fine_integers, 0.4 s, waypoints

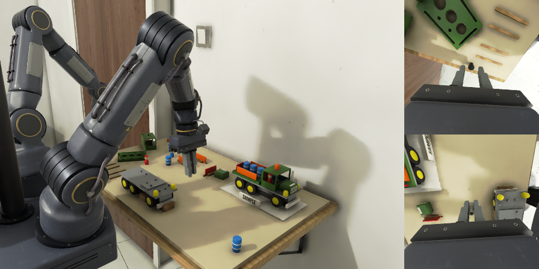R 432 -148 98, 1 -14 -99, -100 0 -1, 10. L 370 322 57, 0 0 -100, -97 -26 0, 31. Base. Camera -162 -840 531, 64 69 -33, 74 -67 2
43210,-14813,9789,21543,-21543,1591,1030,36974,32242,5743,24945,-19085,-9,3054,0,0,0

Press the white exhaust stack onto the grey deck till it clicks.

35949,-13397,10856,21574,-21482,1468,0,37015,32265,5721,24945,-19084,-3,3054,-6,21,-1
